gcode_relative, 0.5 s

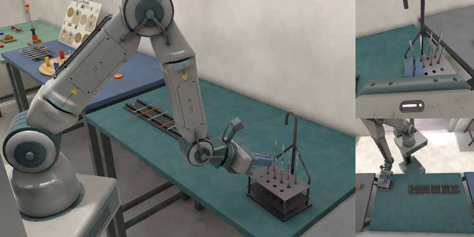R 342 -485 917, 55 -72 -43, -79 -61 0, 3. Base. Camera -561 -548 1522, 84 28 -46, 28 -96 -7

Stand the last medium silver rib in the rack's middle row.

G91 G1 X-0.1 Y-0.1 Z-2.2 A0.0 B0.0 C0.0 S18.3
